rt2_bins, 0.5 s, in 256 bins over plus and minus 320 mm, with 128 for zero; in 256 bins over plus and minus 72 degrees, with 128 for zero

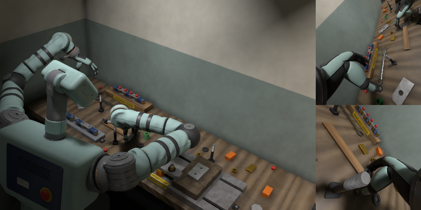R 485 -35 15, 0 0 -100, 100 2 0, 56, tips 12 4 105, 18 75 105, 3 73 105. L 614 294 173, 0 -1 -100, -57 82 0, 69, tips 12 1 104, 18 -81 105, 3 -80 105. Base. Camera -497 -643 942, 75 37 -55, 46 -89 4

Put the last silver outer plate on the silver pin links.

0 127 132 156 128 128 144 122 128 128 128 128 128 128 128 128 128 128 128 128 128 128 128 34 128 128 128 128 128 128 128 128 128 128 128 128
